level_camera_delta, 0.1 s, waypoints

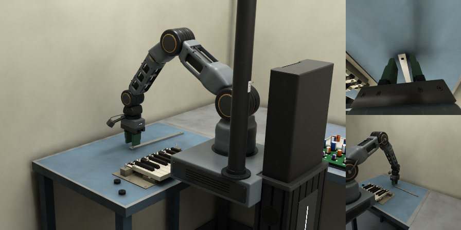R -152 699 1844, -1 100 1, -69 -1 72, 32. Base. Camera 735, 1 30 95, 100 -2 0

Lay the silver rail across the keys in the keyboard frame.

R500499500500499501500
